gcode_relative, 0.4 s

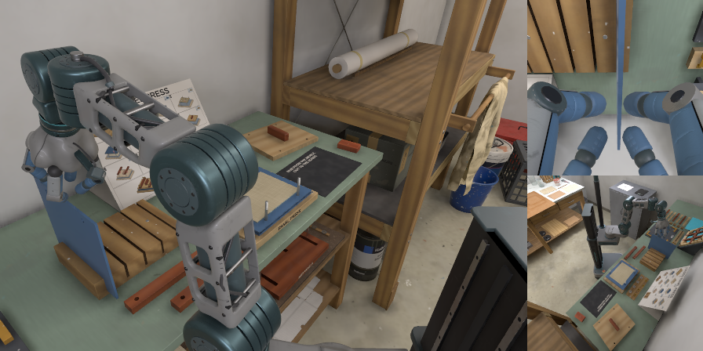R 560 -279 263, 31 -26 -91, 95 13 29, 30, tips 0 -25 157, 24 0 158, 0 24 158, -24 0 158. Base. Camera 188 309 666, -2 -84 -54, -100 0 2

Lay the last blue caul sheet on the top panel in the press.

G91 G1 X16.5 Y-9.4 Z-35.8 A0.0 B-0.1 C0.4 S30.2
M100 (base) -0.3 0.0 0.1
